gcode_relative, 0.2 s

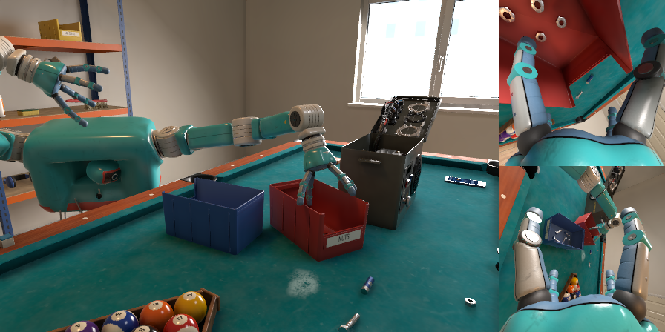R 447 116 375, -19 87 -45, 88 36 31, 126, tips 0 -73 123, 72 0 123, 0 72 123, -72 0 123. L 606 679 130, 44 17 -88, -37 93 0, 126, tips 0 90 112, 79 0 120, 0 -90 112, -79 0 120. Camera 1338 349 433, -95 17 -27, 17 99 0

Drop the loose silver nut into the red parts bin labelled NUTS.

T2 G91 G1 X-9.1 Y-2.9 Z18.4
T2 M100 (thumb) 0.0 -4.5 3.2
T2 M100 (index) 1.4 0.0 -0.2
T2 M100 (middle) 0.0 4.0 2.5
